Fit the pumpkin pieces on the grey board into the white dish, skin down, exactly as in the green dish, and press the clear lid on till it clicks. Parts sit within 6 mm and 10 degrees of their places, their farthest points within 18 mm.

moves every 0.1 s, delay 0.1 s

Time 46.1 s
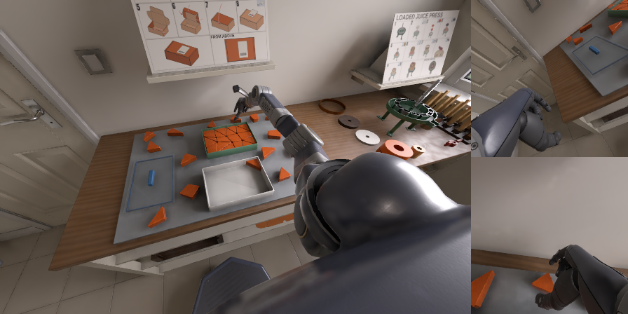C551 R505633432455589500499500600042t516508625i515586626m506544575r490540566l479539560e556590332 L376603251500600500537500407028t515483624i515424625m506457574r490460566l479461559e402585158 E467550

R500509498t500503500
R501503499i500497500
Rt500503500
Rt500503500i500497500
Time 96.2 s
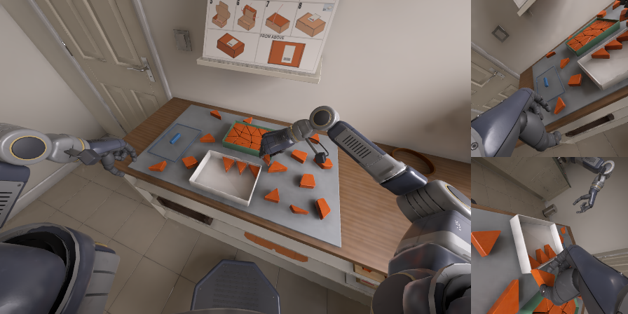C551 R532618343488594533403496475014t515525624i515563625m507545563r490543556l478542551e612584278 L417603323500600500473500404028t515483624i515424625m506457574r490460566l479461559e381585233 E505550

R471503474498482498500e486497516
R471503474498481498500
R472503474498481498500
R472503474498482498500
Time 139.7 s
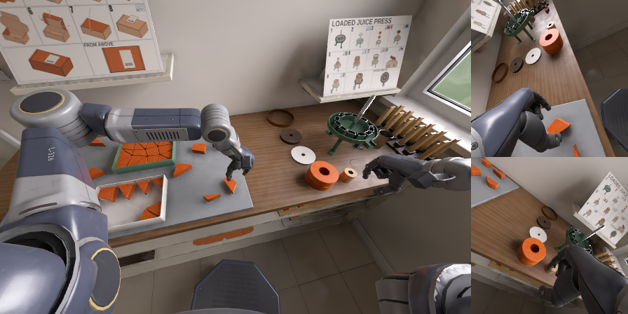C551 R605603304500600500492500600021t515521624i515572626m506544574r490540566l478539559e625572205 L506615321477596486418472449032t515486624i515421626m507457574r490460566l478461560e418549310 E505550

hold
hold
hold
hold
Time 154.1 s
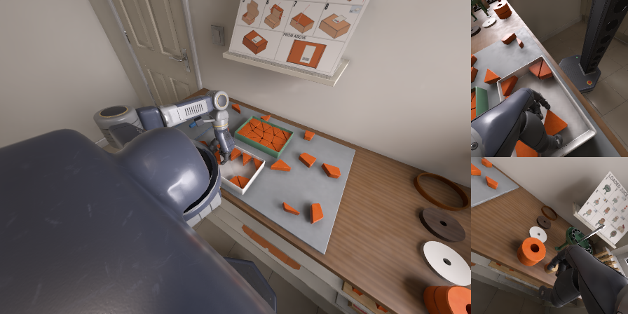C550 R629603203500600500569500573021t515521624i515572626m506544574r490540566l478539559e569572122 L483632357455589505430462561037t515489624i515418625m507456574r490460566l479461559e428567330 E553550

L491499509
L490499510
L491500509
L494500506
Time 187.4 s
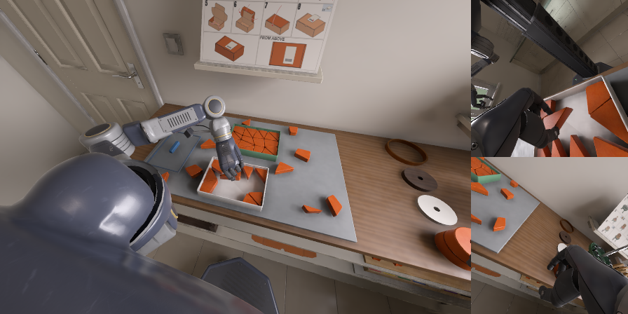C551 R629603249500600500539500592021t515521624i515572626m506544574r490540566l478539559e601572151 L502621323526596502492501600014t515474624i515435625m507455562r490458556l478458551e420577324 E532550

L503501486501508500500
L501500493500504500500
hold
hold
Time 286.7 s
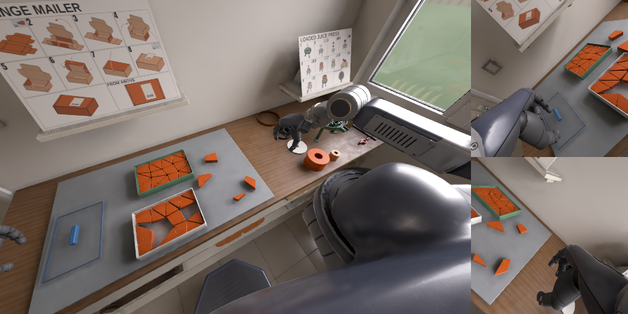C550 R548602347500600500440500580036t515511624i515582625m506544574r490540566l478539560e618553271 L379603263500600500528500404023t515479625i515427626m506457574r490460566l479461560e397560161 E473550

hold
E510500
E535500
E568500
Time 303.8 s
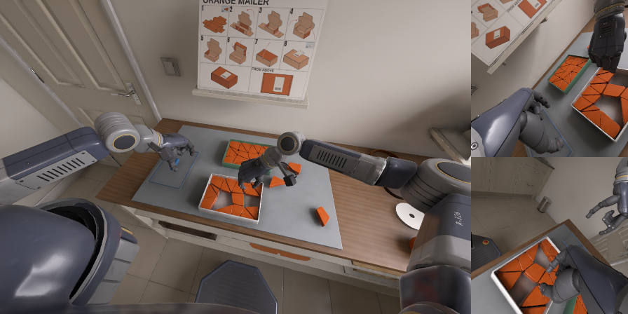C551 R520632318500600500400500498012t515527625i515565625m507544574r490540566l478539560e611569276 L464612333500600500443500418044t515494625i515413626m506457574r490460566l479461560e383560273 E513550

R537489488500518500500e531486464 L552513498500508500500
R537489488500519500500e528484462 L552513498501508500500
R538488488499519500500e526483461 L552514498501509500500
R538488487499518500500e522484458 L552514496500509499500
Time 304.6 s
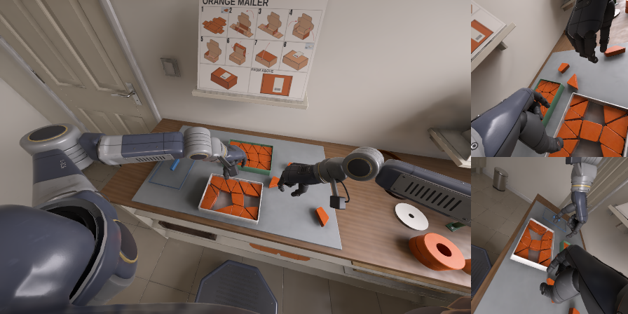C551 R553623308500600500415499552012t515527625i515565625m507544574r490540566l478539560e630554239 L509624330500600499424499435044t515494625i515413626m506457574r490460566l479461560e412569312 E513550

R536488488500519500500 L550513489500509500500
R536489488499518499500e500485459 L550513487500509499500e547511519
R537488489500518499500e497483460 L550513486501509499500e547509516
R536488489500518500500e495485460 L548512484501509499500e548509512
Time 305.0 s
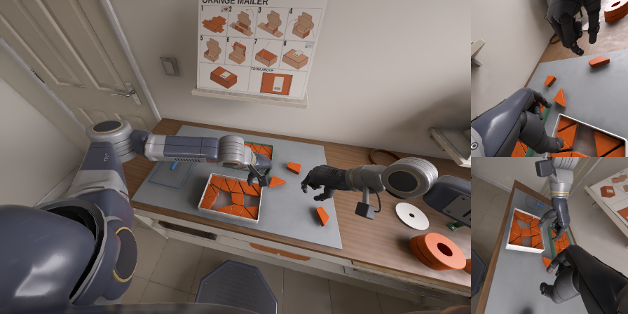C551 R569617303500600500433500574012t515527625i515565625m507544574r490540566l478539560e630548220 L531631325500600500416499446044t515494625i515413626m506457574r490460566l479461560e433574322 E513550

R536488488500518500500 L548512482500509499500e547507509
R536488487500519500500 L548511481500508499500
R536488488500519500500 L548511481500508500500
R535488488499518500500e490500469 L548511481500509500500e548506498
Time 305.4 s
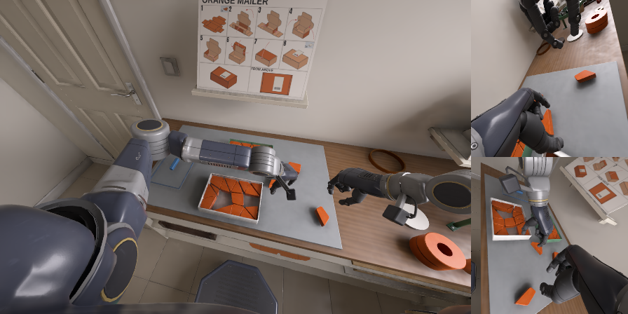C551 R585612298499600501457499590012t515527625i515565625m507544574r490540566l478539560e625543202 L553636317500600500409499458044t515494625i515413626m506457574r490460566l479461560e455577324 E513550

R536488489499518499500e490502472 L547511481501509499500e547504494
R536489489500518499500e489501474 L547511481501509499500e546505491
R535488488500518500500e490505476 L546512480500508499500e546505488
R534488488500518500500e491504480 L544514481500508499500e544507485
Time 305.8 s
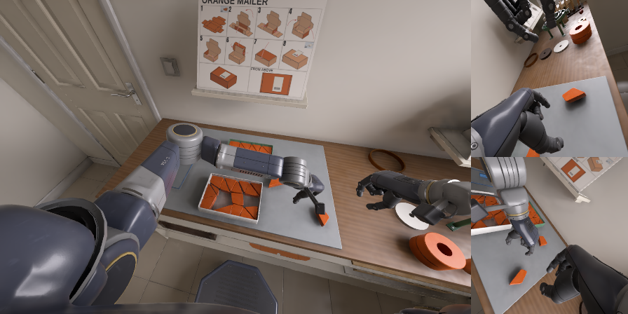C551 R601607293500600500483500599012t515527625i515565625m507544574r490540566l478539560e620545190 L574641309499600500404499471044t515494625i515413626m506457574r490460566l479461560e476579320 E513550

R531489490500517499500e492504485 L539514483500507499500e538506483
R523492492500512499500e495505491 L528513487500505499500
R514494495500508500500e498506495 L516509491500503499500
R506497498e500504498 L506504496
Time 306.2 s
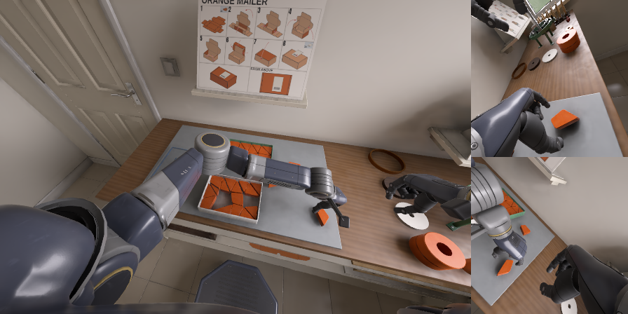C551 R614603289499600500505500600012t515527625i515565625m507544574r490540566l478539560e617547185 L589648302499600500402499480044t515494625i515413626m506457574r490460566l479461560e488581314 E513550

Re501502501 L500501499
R498499499
L499499499
hold
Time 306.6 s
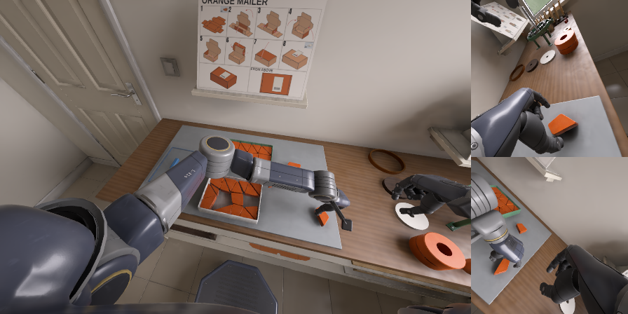C551 R615603289500600500507500600012t515527625i515565625m507544574r490540566l478539560e617547184 L591649301500600500402500480044t515494625i515413626m506457574r490460566l479461560e489582313 E513550

hold
hold
hold
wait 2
R497499500 L498499500
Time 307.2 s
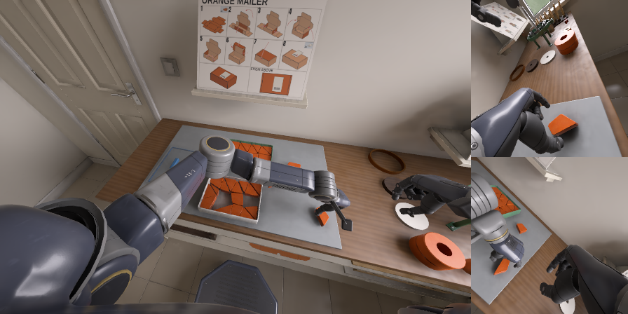C551 R615603289500600500507500600012t515527625i515565625m507544574r490540566l478539560e617547185 L591649301500600500402500480044t515494625i515413626m506457574r490460566l479461560e489582313 E513550

R496499500 L497498500
hold
hold
L499500499
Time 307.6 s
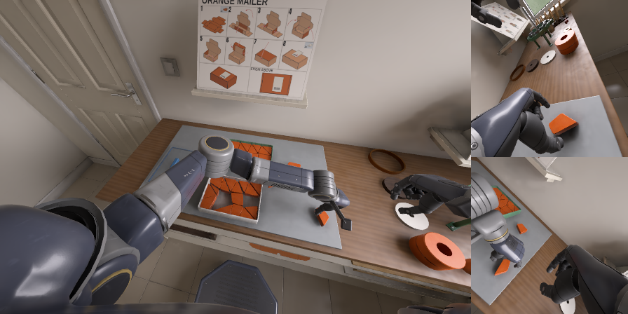C551 R614603289500600500507500600012t515527625i515565625m507544574r490540566l478539560e617547185 L590648301500600500402500480044t515494625i515413626m506457574r490460566l479461560e489582314 E513550

Li500498500
L499504499t500496500i500503500
L499510499i500503500
L500516499501499500500t500496500
L500520500501498500500t500497500i500503500
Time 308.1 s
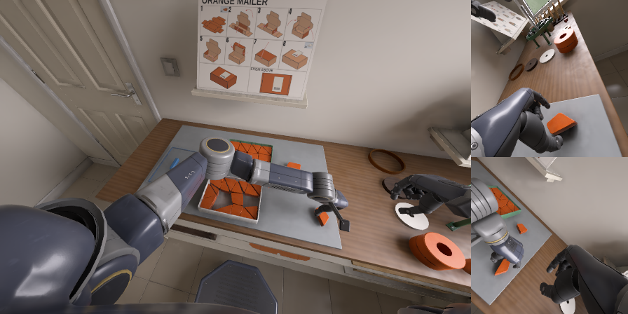C551 R614603289500600500507500600012t515527625i515565625m507544574r490540566l478539560e617547185 L590652301500600500402500480039t515490625i515415626m506457574r490460566l479461560e489583313 E513550

L499518500500498500500t500497500
L499511500t500497500i500503500
L499505499t500497500i500504500
Lt500497500
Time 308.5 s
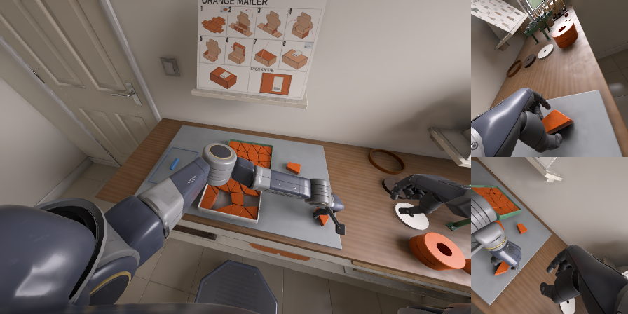C551 R614603289500600500507500600012t515527625i515565625m507544574r490540566l478539560e617547185 L591659302500600500402500478034t515487625i515419626m506457574r490460566l479461560e490587311 E513550

Lt500496500i500505500
Li500505500
Lt500496500i500506500
Lt500496500i500507500
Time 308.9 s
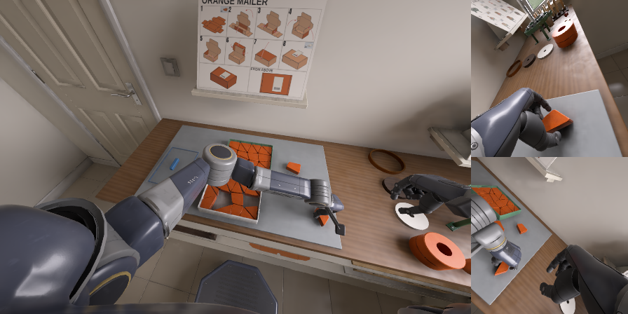C551 R614603289500600500507500600012t515527625i515565625m507544574r490540566l478539560e617547185 L591659302500600500402500478027t515483625i515425626m506457574r490460566l479461560e490587311 E513550

Lt500496500i500507500
Lt500496500i500507500
Lt500495500i500508500
Lt500499500i500503499
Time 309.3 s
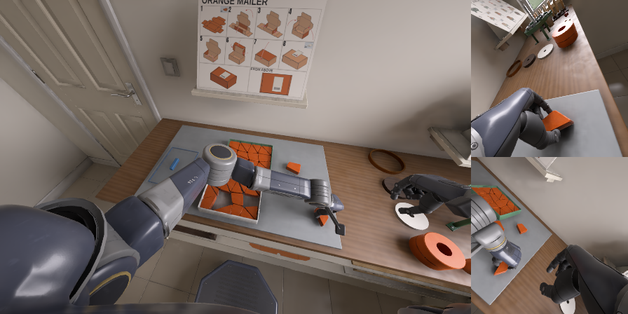C551 R614603289500600500507500600012t515527625i515565625m507544574r490540566l478539560e617547185 L591659302500600500402500478020t515479625i515432626m506457574r490460566l479461560e490587311 E513550

Lt500495499i500506498m500500499r500500499
Lt501490498i501510497m500500497r500500497l500500497
L499496499t501487497i501512497
L499491499i502512497m500500497r500500497
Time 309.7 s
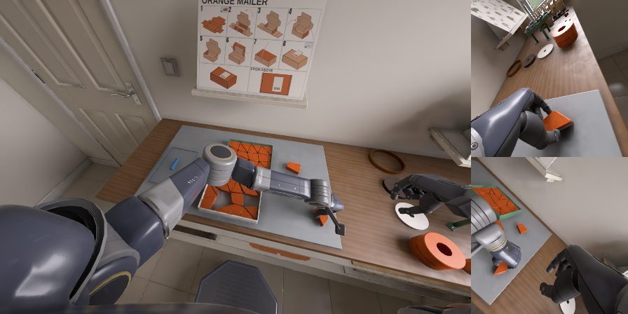C551 R614603289500600500507500600012t515527625i515565625m507544574r490540566l478539560e617547185 L591658301500600500402500478019t515478624i515433626m507457572r490460564l479460557e490587311 E513550

L499482499t501487498i502513497m500500497r500500497l501500498
L498473499m500500497r500500497l501500498e500486506
L498471499m500500497r500500497l500500498e498483507
L499475500m500500497r500500497l500500498
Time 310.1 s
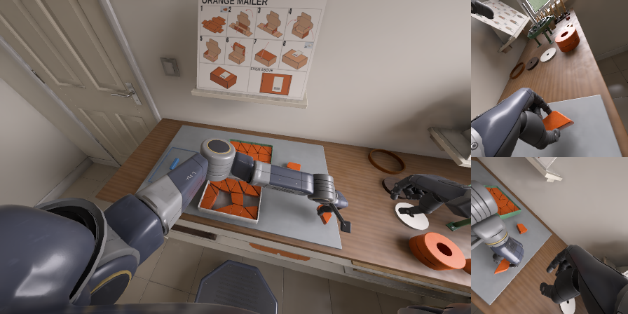C551 R614603289500600500507500600012t515527625i515565625m507544574r490540566l478539560e617547185 L591650301500600500402500478018t515478625i515434626m507457569r490460561l479460555e489584313 E513550

L499484499
L499493499m500500497r500499497l500499498
hold
hold
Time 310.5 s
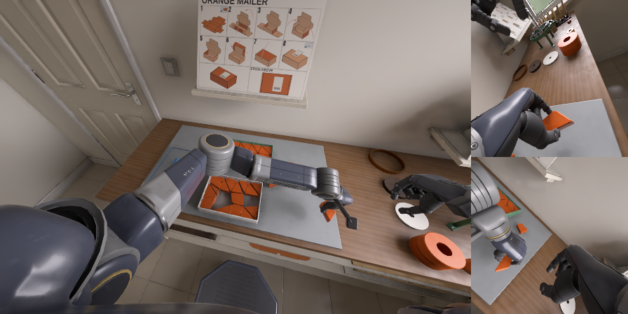C551 R614603289500600500507500600012t515527625i515565625m507544574r490540566l478539560e617547185 L591644302500600500402500478018t515478625i515434626m507456565r491459557l479460553e489580314 E513550

L497499499m500499498r499499499l500499498
L491499500500498500500
L482498503500496500500
L468497506500492500500m500499499r500498499
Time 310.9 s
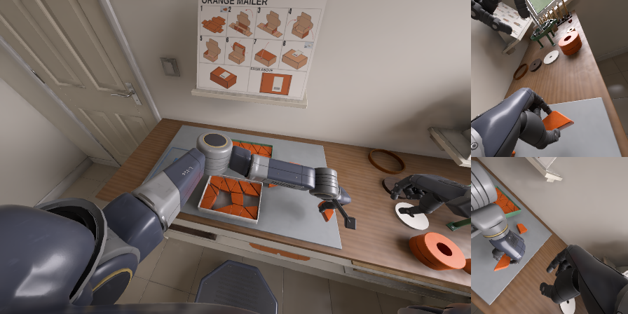C551 R614603289499600500507500600012t515527625i515565625m507544574r490540566l478539560e617547185 L587644302500600500403500475019t515478625i515434626m507456563r490459556l478459551e486580316 E513550

L456497508500489500500e465500514
L449499509500487500500e459502513
L447500510500487500500e457504510
L447500510500487500500e456504507
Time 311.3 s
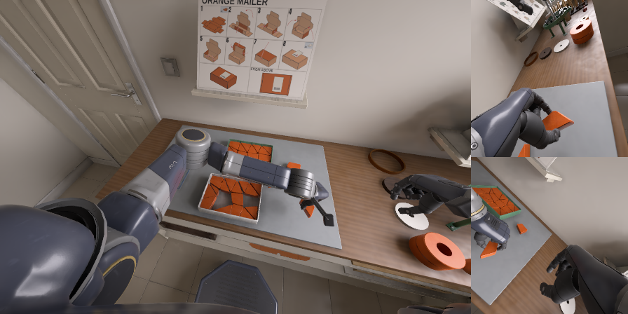C551 R614603289500600500506500600012t515527625i515565625m507544574r490540566l478539560e617547185 L567644307500600500409500458019t515478625i515434626m507455562r490457556l478459551e468581321 E513550

L447499510500486500500e455504504
L446500510500486501500e455504501
L446500510500486501500e454504498
L446500510500486501500e452503495
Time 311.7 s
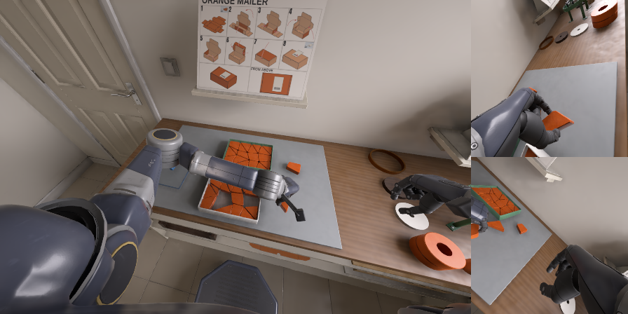C551 R614603289499600500507500600012t515527625i515565625m507544574r490540566l478539560e617547185 L547643311501600500419501442019t515478625i515434626m507455562r490457556l478459551e453583322 E513550

L446500510500487501500e453502491
L446500510500487501500e452499488
L446500510499486501500e452497485
L446500511499486500500t500487497e453497480
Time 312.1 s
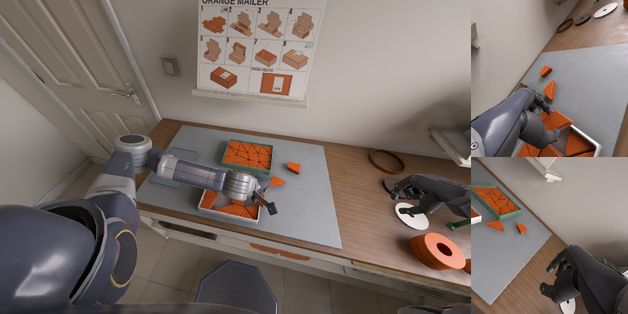C551 R614603289499600500507500600012t515527625i515565625m507544574r490540566l478539560e617547185 L521644317500600500434500425019t515478625i515434626m507455562r490457556l478459551e427584317 E513550

L447500511500487500500e454495477
L449501510500487501500e457494475
L453501509500488501500e463493474
L464501506500491501500e473494479
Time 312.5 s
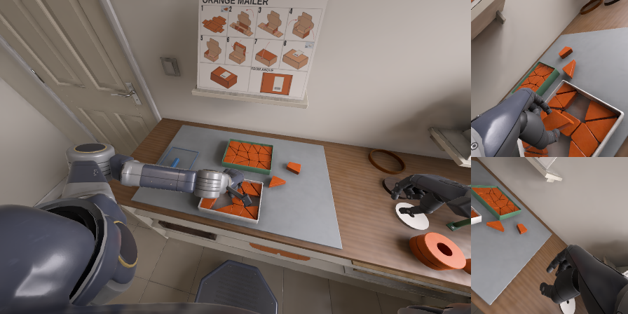C551 R615603289500600500507500600012t515527625i515565625m507544574r490540566l478539560e618547185 L499644322500600500450500413019t514478624i515433626m507455562r490457556l478459551e407581306 E513550

L477502504500494500500e483495486
L490501501e493497494
L497500500
L499499500500500501500
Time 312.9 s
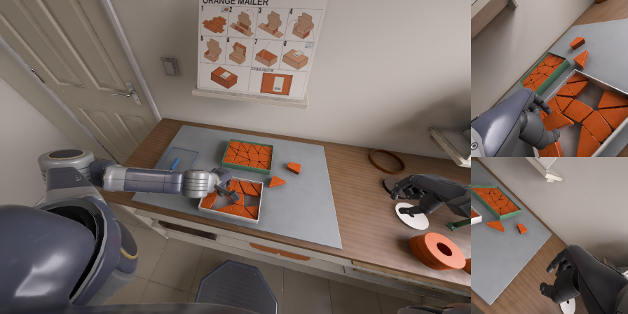C551 R615603289500600500507500600012t515527625i515565625m507544574r490540566l478539560e618547185 L493644323501600500455500411019t514478624i515433626m507455562r490457556l478459551e403580302 E513550

hold
hold
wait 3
L500500499
L501500498
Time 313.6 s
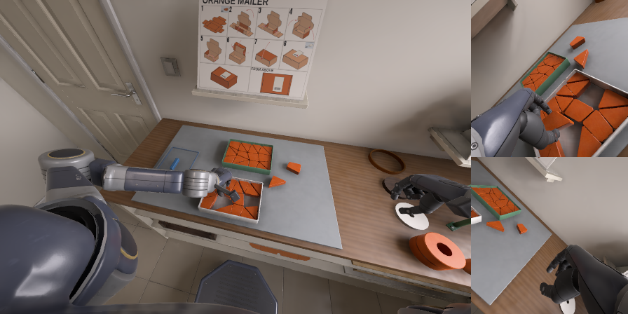C551 R615603289500600500507500600012t515527625i515565625m507544574r490540566l478539560e618547185 L493644324500600500455500411019t514478624i515433626m507455562r490457556l478459551e403580302 E513550

hold
L500500499
hold
hold
L499503499
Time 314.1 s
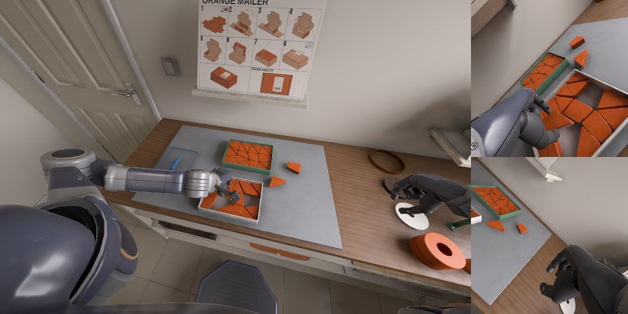C551 R615603289500600500507500600012t515527625i515565625m507544574r490540566l478539560e618547185 L494645323500600500455500411019t514478624i515433626m507455562r490457556l478459551e403580303 E513550

L499507500
L499512500
L499515500
L499514500
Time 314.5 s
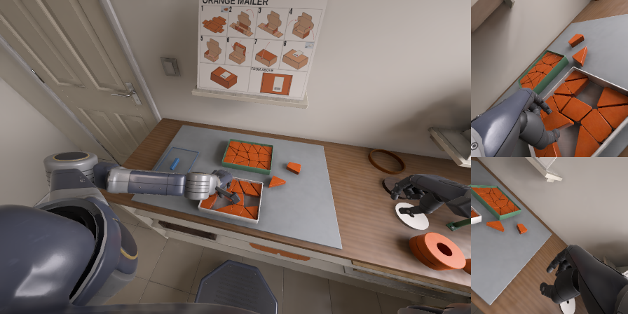C551 R615603289500600500507500600012t515527625i515565625m507544574r490540566l478539560e618547185 L494650324500600500455500411019t514478624i515433626m507455562r490457556l478459551e403583301 E513550

L499512500
L498509501501499500500
L498506501
hold
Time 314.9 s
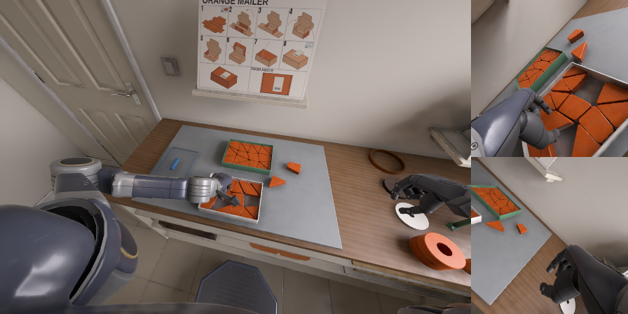C551 R615603289500600500507500600012t515527625i515565625m507544574r490540566l478539560e618547185 L493654324500600500456500410019t514478624i515433626m507455562r490457556l478459551e404586300 E513550

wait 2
Lt501494499i501506499
Lt500501500i500501500
Lt500501500i500499500
Lt500502500i500497500
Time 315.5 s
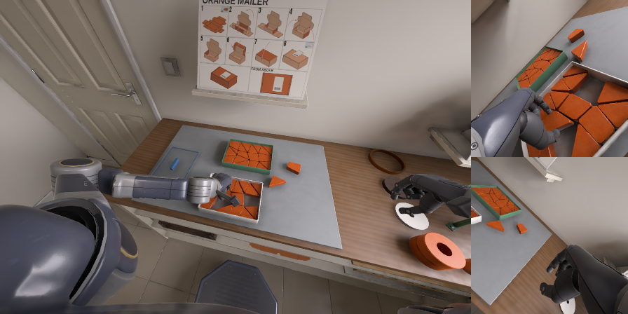C551 R615603289500600500507500600012t515527625i515565625m507544574r490540566l478539560e618547185 L493654324500600500456500410021t514480625i515433626m507455562r490457556l478459551e404586300 E513550

Lt500503500i500496500
Lt500506500i500491500m500501503r500501502l500501501
Lt500502500i500493500m500501506r500503503l500502505
Lt501499500m500500507r500502506l500501504
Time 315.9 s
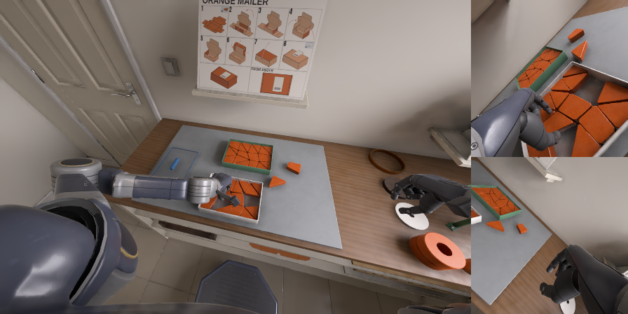C551 R615603289500600500507500600012t515527625i515565625m507544574r490540566l478539560e618547185 L493654324500600500456500410026t514483625i515428626m507455563r490457556l478459551e404586300 E513550

Li500500499m500500506r500501504l500501503
Lm499500505l501501504
Lm499501504r500500502l501501504
Lm500501503r500500502l501500504
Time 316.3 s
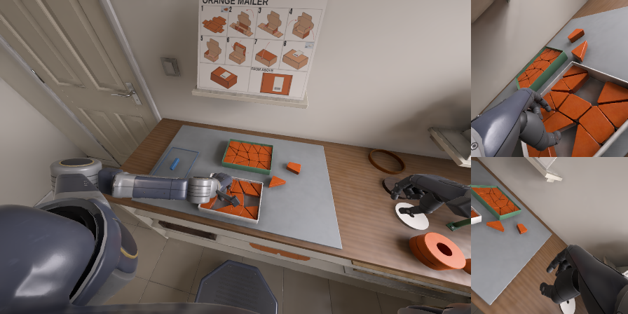C551 R615603289500600500507500600012t515527625i515565625m507544574r490540566l478539560e618547185 L493654324500600500456500410027t515482625i515425625m506456571r490459561l478461556e404586300 E513550

L500497500r500500502
L500495500r500500502
L499491499r500500502
L499485498r500500502e498489504
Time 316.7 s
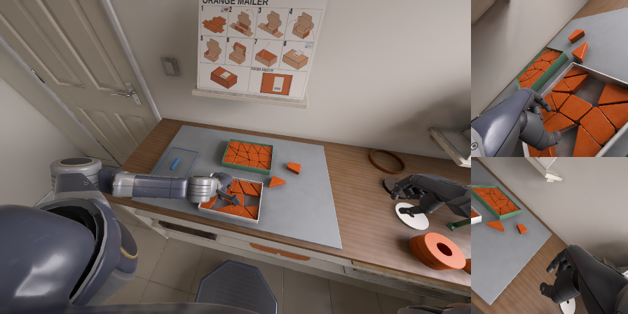C551 R615603289500600500507500600012t515527625i515565625m507544574r490540566l478539560e618547185 L493653325500600500456500410026t515482625i515424625m506457574r490459564l479461560e403585301 E513550

L499482499e499487505
L499483499e498490503
L499488499e499493502
hold
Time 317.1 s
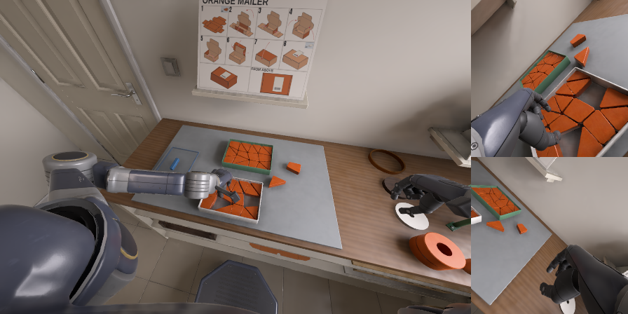C551 R615603289500600500507500600012t515527625i515565625m507544574r490540566l478539560e618547185 L493646324500600500456500410026t515482625i515424625m506457574r490460566l479461560e403581302 E513550

hold
L500499499
hold
hold
hold
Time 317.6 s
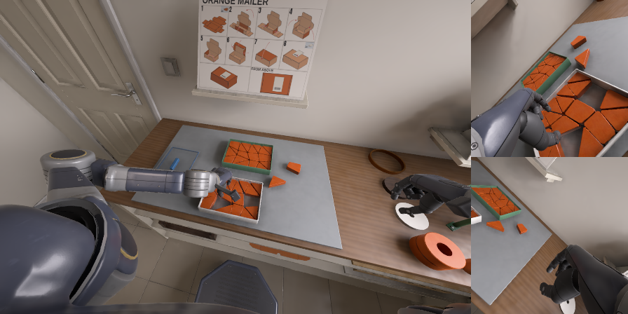C551 R615603289500600500507500600012t515527625i515565625m507544574r490540566l478539560e618547185 L493645324500600500456500410026t515482625i515424625m506457574r490460566l479461560e403581302 E513550

hold
L506499503t500509500i500491501
L514497507t500517500i500483501
L526497512i500485500
L536497516e535505526
